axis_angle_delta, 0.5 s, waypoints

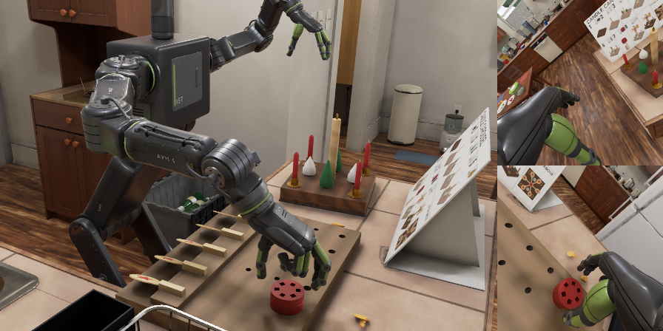R 602 -516 89, 0 0 -100, 98 21 0, 76, tips 15 1 125, 24 93 125, 6 92 125, -10 40 67, -22 39 60. L 340 339 321, 0 0 -100, -100 0 0, 96, tips 15 12 123, 21 -106 124, 4 -106 125, -13 -107 122, -28 -104 102. Base. Camera 813 -1186 563, -37 85 -37, 91 41 3

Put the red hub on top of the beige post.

right position: 0.0 -0.1 -3.5; rotation: 0.91 0.24 -0.34 0.1; gripper: 5.9; thumb: 0.0 0.7 0.0; index: 0.0 -1.0 0.0; middle: 0.0 -1.0 0.0; ring: 0.0 0.0 0.0; little: 0.0 0.0 0.0
left position: 0.0 0.0 0.0; rotation: -0.94 0.28 -0.18 0.1
base: 0.0 0.0 0.0
